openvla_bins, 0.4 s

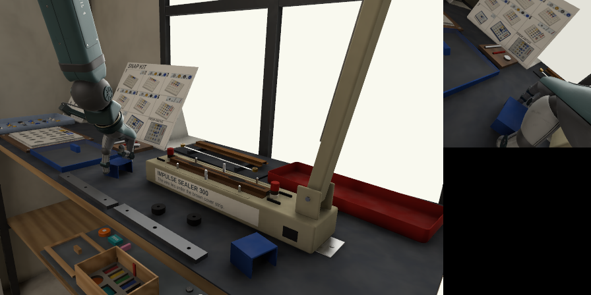R -268 44 822, -21 91 36, 45 -24 86, 44, tips 15 7 124, 14 89 125, 6 44 66. Base. Camera 310, 3 -96 -28

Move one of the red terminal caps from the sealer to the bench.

128 128 128 128 128 128 123 128 131 128 128 123 128 128 128 131 128 128 128
